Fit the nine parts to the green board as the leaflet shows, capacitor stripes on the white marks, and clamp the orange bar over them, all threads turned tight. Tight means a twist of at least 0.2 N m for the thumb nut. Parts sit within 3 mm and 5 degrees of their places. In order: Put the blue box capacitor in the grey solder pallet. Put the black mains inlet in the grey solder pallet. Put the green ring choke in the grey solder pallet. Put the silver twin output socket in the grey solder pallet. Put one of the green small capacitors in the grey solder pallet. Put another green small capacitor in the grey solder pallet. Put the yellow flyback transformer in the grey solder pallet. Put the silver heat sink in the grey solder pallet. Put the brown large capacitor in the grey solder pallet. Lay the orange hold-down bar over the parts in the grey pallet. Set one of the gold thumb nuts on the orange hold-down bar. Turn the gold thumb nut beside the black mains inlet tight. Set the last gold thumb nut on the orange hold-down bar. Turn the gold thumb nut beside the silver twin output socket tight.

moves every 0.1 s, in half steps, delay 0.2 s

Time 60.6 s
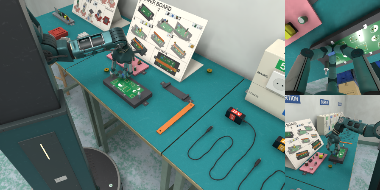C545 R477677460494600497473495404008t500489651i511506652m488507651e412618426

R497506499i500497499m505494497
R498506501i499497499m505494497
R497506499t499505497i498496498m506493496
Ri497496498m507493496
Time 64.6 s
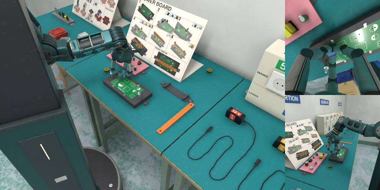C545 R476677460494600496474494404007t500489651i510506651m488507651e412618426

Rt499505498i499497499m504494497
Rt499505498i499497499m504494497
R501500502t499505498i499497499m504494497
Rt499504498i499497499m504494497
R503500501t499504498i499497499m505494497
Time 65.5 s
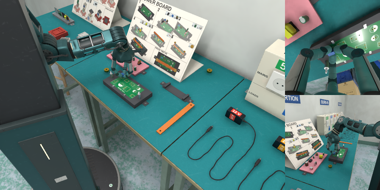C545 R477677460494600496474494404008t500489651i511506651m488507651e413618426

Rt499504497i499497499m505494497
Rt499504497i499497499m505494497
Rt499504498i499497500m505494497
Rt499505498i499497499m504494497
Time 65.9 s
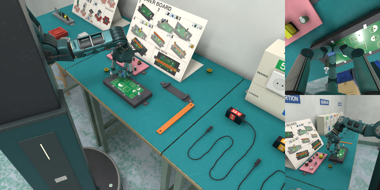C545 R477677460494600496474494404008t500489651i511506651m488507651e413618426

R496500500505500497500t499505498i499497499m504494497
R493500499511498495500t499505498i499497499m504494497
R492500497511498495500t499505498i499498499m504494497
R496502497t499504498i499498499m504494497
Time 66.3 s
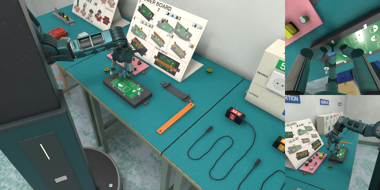C545 R476677460495600498474497403008t500489651i510506651m488507651e411618425

Rt499504498i499497499m504494497
R500504500t499504498i499497499m504494497
R501506502t499505498i499497499m504494497
R500506500t499505498i499497499m504494497
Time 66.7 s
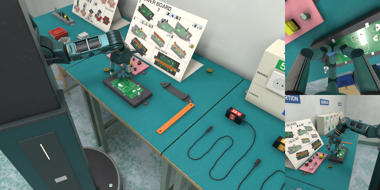C545 R476677460497600502475501403008t500489651i510506651m488507651e409619424

R500506500t499505498i499497499m504494497
R498510501t499504498i499497499m504494497
R498508501i499497499m504494497
Rt499504498i499498499m505494497
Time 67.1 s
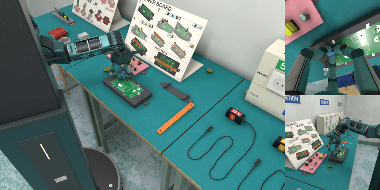C545 R476678460497600502475501403008t500489651i510506651m488507651e410619424

Rt499505497i498497498m506493496
Rt499506497i497496498m507493496
Rt499506497i496496498m507492496
Rt500503499i498498499m503496498
R500500500t500499500i501500500m499500500
Ri501501500
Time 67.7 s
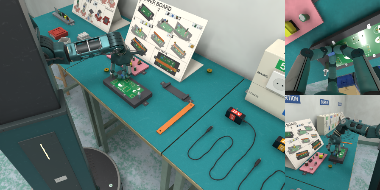C545 R476679460497600502475501403007t500489651i510506651m488507651e410619424

R498498501t500498500i502501500m499501500
Rt500498500i502501500m498501500
R500498500t500497500i503502500m497502500
Rt500494501i505503501m495503501
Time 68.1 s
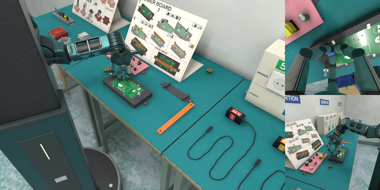C545 R476679460497600502475501403012t500487651i512507651m486508651e409619424

Rt500494501i505503501m496502501
Rt500495501m498501501
hold
hold
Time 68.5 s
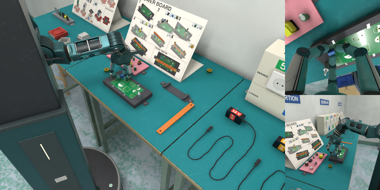C545 R476678460497600502475501403023t500480652i517510652m482510652e410619424

hold
R498484501i501501501
R497468499501500497500
R496452495507500481500
R490444494513500463500
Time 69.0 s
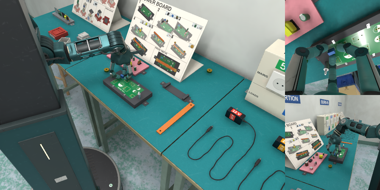C545 R476676460497600502475501403025t500479653i518510652m482510652e409619424

R487438491518500454500
R487442491516502455500
R493462494511502471500
hold
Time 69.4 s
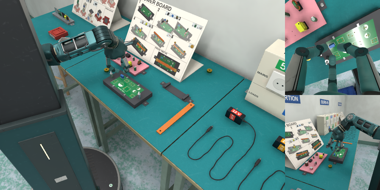C545 R475664459522597512477517404025t500479653i519511653m482510652e392621419

hold
R503502501
hold
B509500498
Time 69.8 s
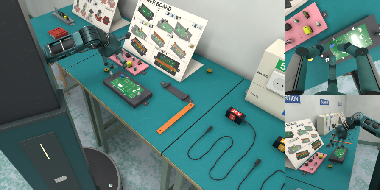C545 R474661459531594514478522405025t500479653i519511653m482510652e389621419

B525500494
B538500490
B541500489
B534500491
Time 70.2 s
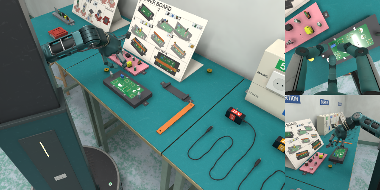C545 R473661462531594515477523405025t500479653i519511653m482510652e386621427

B519500494
hold
hold
hold
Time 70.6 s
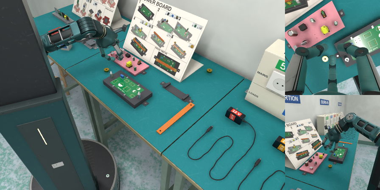C545 R469661475531594512475521405025t500479653i519511653m482510652e384621436

hold
hold
hold
hold
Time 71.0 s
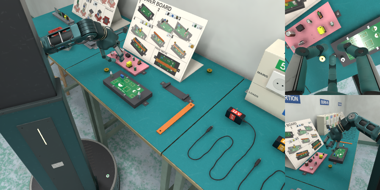C545 R470661472531594514475522406025t500479653i519511653m482510652e384621435

hold
R514506533514518498500t500499500i501500500m499501500
R524512579528534493500t500495500i504502500m495503500
R528512606530540497500
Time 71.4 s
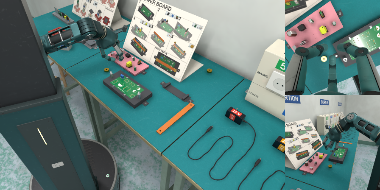C545 R470661473531594514474523406025t500479653i519511653m482510652e384621435

R530506610525536506500t500496500
R533504604511534524500
R532506591495532540500
R528532569482528546500
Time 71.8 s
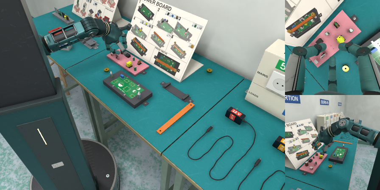C545 R476663495534592522449537422035t500474653i522513653m478513652e392621440

R518566542472522549500
R508566521476512538500
R502530508489504519500
hold
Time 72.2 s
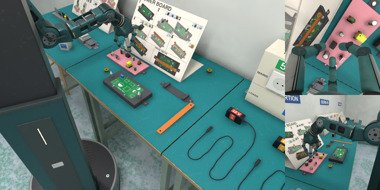C545 R481673507504600503428505431035t500474653i522513653m477513652e413614456

R496498497500500500500
hold
hold
R499516503499498498500
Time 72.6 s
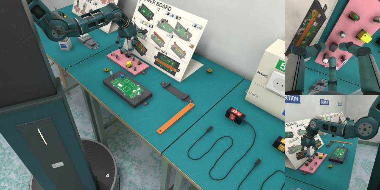C545 R480675507499600500427500431035t500474653i522513653m477513652e414613457

R497532504
R494532501499498498500
R497520499
R499512498
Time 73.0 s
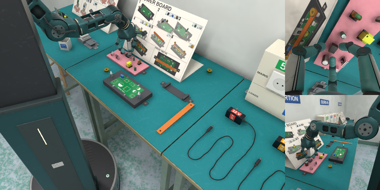C545 R480679507500600500428500430035t500474653i522513653m477513652e414613457

hold
hold
hold
Rt500503500i497498500m502499500
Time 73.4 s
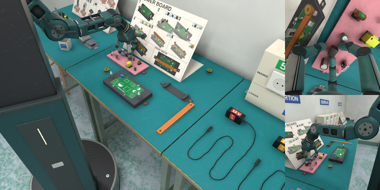C545 R480681507501600500428500430035t500474653i522513653m477513652e414613457

Rt500505500i495497500m504498500
Rt500505500m504498500
Rt500505500i495497500m504497500
Rt500505500i499499500m501500500
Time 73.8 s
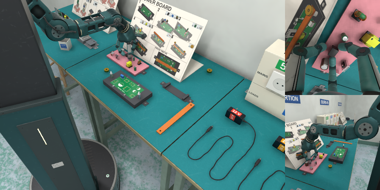C545 R480681507501600500428500430029t500477653i519511653m479512653e414613457

Rt500505500
Rt500505500
Rt500505500i499500499
Rt500505500
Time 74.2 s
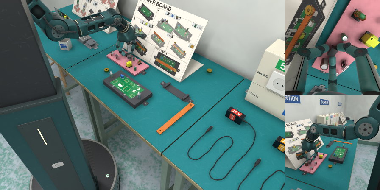C545 R480681507501600500428500430024t500483653i518511653m480512653e414613457

Rt500502499i495497498m505497498
Rt500504497i490495496m509495496
Rt500507496i487493494m513493494
Rt500507496m513493494
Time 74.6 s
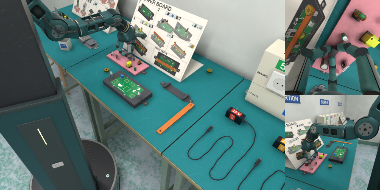C545 R480681507501600500428500430021t500486653i518510653m480512653e414613457

hold
Ri488494494
Ri488494494
Ri488494494
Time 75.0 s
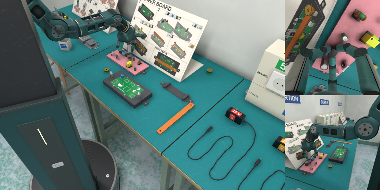C545 R480681507501600500428500430019t500487651i517510652m481511652e414613457

R500496500
R500486500
R500470500501496497500
R497444495507472488500
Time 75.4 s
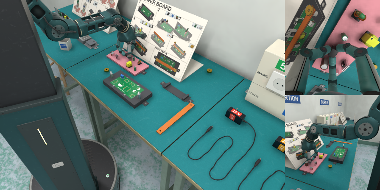C545 R480680507501600500428500430019t500487651i517510652m481511652e414613457

R494424487511444477500
R492432477511426471500i488494494m513494494
R492450473505420469500i488494494m513494494
R492470469501420469500i488495494m513494494
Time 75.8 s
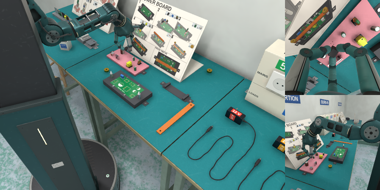C545 R479667505513599508456513411019t500487651i517510652m481511652e408617450

R494484468496420469500i487495494m513494494
R493496466490420469500i488495494m513494494
R493500466485422469500i488495494m513494494
R489502463482424466500i488495494m513494494
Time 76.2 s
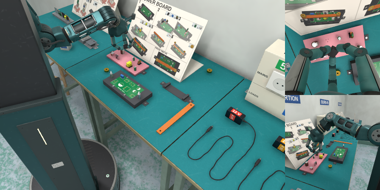C545 R478663498529594518516514402019t500487651i517510652m481511652e404618444

R490500460479424466500i487495494m513494494
R490500460477426465500i487495494m513494494
R491502462472428464500i487495494m513494494
R491502462469430462500i487495494m513494494
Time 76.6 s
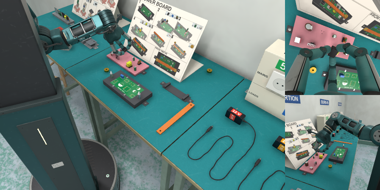C545 R476662491540588524566491425019t500487651i517510652m481511652e403619442

R490502460466432461500i487495494m513494494
R490502460462434462500i487496494m513494494
R488500461460436462500i487496494m513495494
R491500462456436463500i487496494m513495494
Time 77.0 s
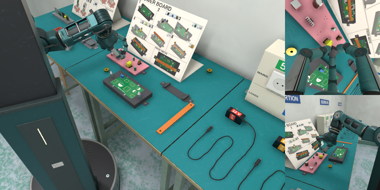C545 R474663482551582527585456471019t500487651i517510652m481511652e398620440

R490500460453436467500i487496494m513495494
R491500462448438474500i487496495m513495495
R491500462446438479500i487496495m513495495
R491500462444438484500i487496495m513495495
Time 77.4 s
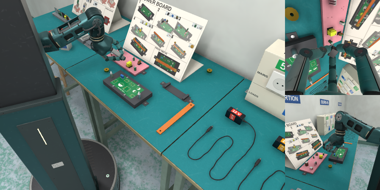C545 R472663474558577526572437528019t500487651i517510652m481511652e392621439

R493498461443436492500i487496494m514495494
R495498465444436498500i487496494m514495494
R495500465445436506500t500505498i487496494m514495494
R494500468448434511500i487496495m514495494
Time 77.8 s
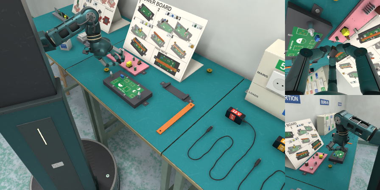C545 R470663466552583520542454578019t500487651i517510652m481511652e390621439

R494500469451432514500i487496495m514495494
R494502469457428516500i487496494m514495494
R494504469461426521500i486496494m514495494
R495512471465426525500i486496494m514495494
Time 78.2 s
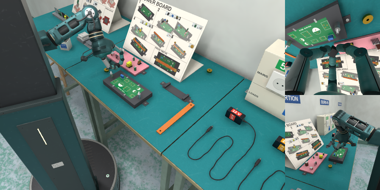C545 R469663459536593512499488599019t500487652i517510653m481511652e391621439

R498522477471426527500i487496494m514495494
R500536482478426533500i487496494m514495494
R500542487481432535500i487496494m514495494
R498530492490458525500i487496495m514495494
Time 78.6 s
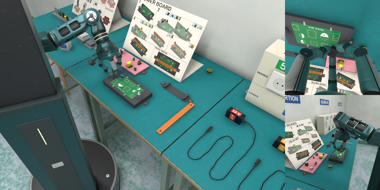C545 R468668453511599504448502585019t500487652i517510652m481511652e393621439

R499512498i487496495m514495494
R498502501500496500500i487496495m514495494
Ri486496494m514495494
Ri486496494m514495494
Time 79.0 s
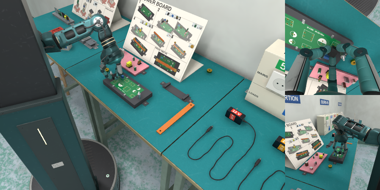C545 R467672452500600500432500574019t500487652i517510653m481511652e395620440

Ri486496494m514495494
Ri486496494m514495494
Ri486496494m514495494
Ri486496494m514495494
